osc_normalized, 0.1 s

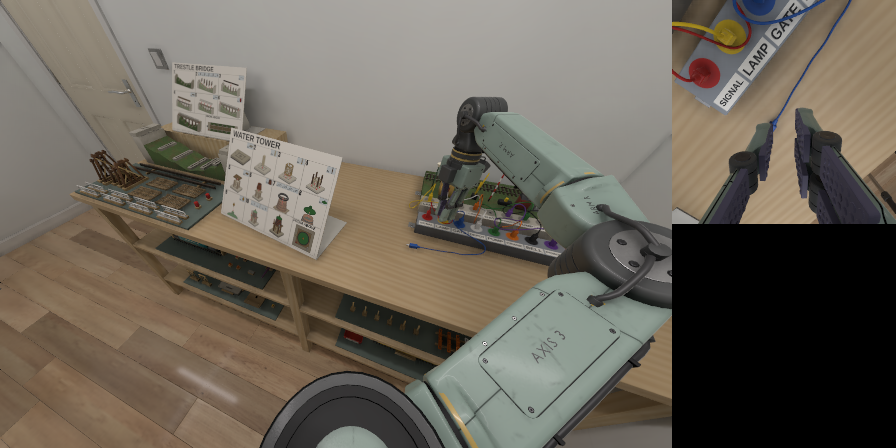R 756 -210 137, -11 1 -99, -88 -47 9, 18. Base. Camera 238 13 534, 72 11 -68, 15 -99 0

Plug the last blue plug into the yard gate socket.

[-0.019, 0.039, -0.055, 0.063, 0.033, -0.172, 0.70, 0.000, 0.000, 0.000]
